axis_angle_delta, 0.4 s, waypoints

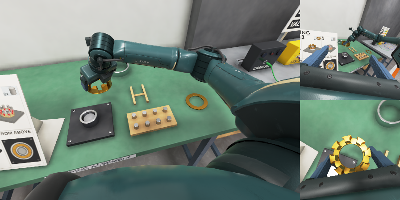R 572 -92 134, 51 13 -85, 26 -97 0, 97. L 288 316 310, 56 -83 -7, -83 -56 3, 110. Base. Head -32 48. Camera 96 -42 497, 57 -35 -74, -52 -85 0

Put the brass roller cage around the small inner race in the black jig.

right position: 0.1 0.0 0.0; gripper: 8.7
left position: 0.0 0.1 0.0; rotation: -0.47 0.51 0.72 0.1
base: -4.7 -0.3 -6.5
head: 0.1 -0.1
